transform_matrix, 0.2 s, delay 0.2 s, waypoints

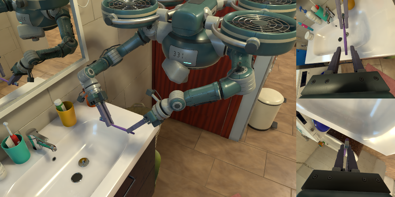R 439 -187 128, 31 67 -68, -91 -1 -42, 10. L 433 -79 141, 31 -67 -67, -91 0 -42, 30. Camera 922 266 778, -68 -37 -63, -48 88 -1
right matrix: 0.287 -0.906 0.312 0.439 -0.747 -0.008 0.665 -0.187 -0.600 -0.424 -0.678 0.128; gripper: 0.010
left matrix: -0.281 -0.907 0.315 0.433 -0.742 -0.003 -0.671 -0.079 0.609 -0.422 -0.671 0.141; gripper: 0.030

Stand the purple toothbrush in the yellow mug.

right matrix: 0.370 -0.872 0.320 0.443 -0.882 -0.222 0.415 -0.258 -0.291 -0.435 -0.852 0.194; gripper: 0.007
left matrix: -0.280 -0.907 0.314 0.410 -0.741 -0.004 -0.671 -0.013 0.610 -0.421 -0.671 0.170; gripper: 0.070
